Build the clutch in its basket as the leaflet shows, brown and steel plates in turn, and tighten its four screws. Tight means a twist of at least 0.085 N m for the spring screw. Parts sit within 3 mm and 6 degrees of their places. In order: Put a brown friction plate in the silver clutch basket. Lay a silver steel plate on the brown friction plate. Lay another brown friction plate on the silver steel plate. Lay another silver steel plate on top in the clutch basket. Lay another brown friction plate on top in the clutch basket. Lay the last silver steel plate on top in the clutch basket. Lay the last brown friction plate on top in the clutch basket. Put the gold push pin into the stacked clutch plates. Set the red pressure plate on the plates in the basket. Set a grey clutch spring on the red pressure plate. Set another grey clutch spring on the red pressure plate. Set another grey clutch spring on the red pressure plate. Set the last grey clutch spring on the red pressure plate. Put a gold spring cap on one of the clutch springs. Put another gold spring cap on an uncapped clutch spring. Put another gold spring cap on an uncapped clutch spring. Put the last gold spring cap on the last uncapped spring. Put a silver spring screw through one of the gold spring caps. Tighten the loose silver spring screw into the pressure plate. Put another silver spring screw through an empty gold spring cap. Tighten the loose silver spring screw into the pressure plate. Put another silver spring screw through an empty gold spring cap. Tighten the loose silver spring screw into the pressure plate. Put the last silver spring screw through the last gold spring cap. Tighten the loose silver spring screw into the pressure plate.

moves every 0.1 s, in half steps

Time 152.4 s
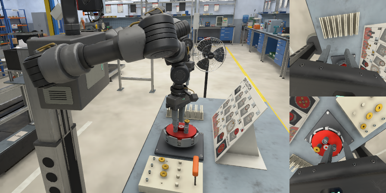C521 R532612448501600500430501429033e510517399 L552594532500600500583500444045e520505581

R422564396
R424566399
R431562407
R446548426e477528432
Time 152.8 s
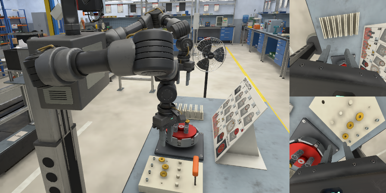C521 R519624430500600500430500429033e506525379 L552594532500600500583500444045e520505581

R464534451
R482516477
hold
R500500500
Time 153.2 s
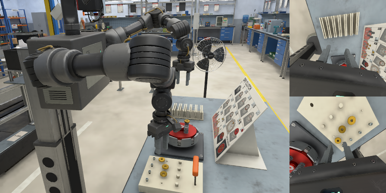C521 R515627425500600500430500429033e504527374 L552594532500600500583500444045e520505581

hold
hold
hold
hold
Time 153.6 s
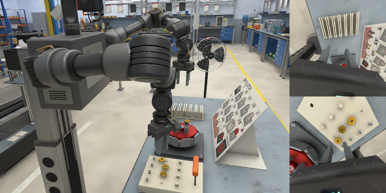C521 R515627425500600500430500429033e504527374 L552594532500600500583500444045e520505581

hold
R500504500500496500500
R500512500500494500500
R498526498500490500500
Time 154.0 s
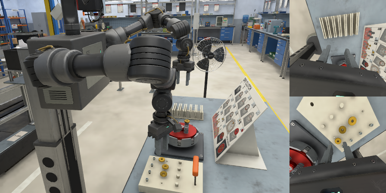C521 R515628425500600500432500427033e504528374 L552594532500600500583500444045e520505581

R498536498500488500500
R500542498500488500500
R500542500
R500534500
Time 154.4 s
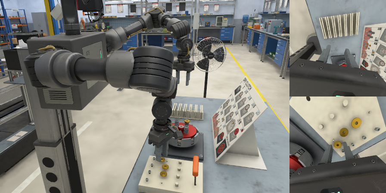C521 R515636425500600500436500423033e505534374 L552594532500600500583500444045e520505581

R500522500
R500510500
hold
hold
R500500500500500500467
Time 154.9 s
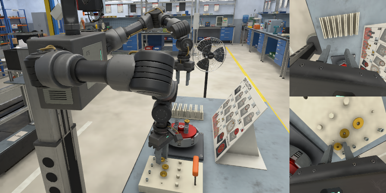C521 R515638425500600500436500423033e505536374 L552594532500600500583500444045e520505581

hold
hold
hold
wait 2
R498490500
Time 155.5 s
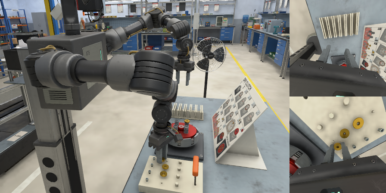C521 R515638425500600500437500423023e505536374 L552594532500600500583500444045e520505581

R500476500
R502454506
R507434516e499446510
R515420535e504434526
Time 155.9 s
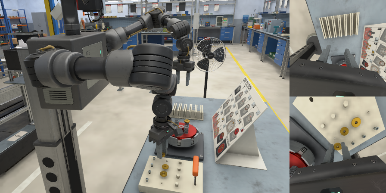C521 R516631426500600500436500423023e505531374 L552594532500600500583500444045e520505581

R522414553e509434545
R532422576e517444567
R541436593500500500500e520452585
R546458607
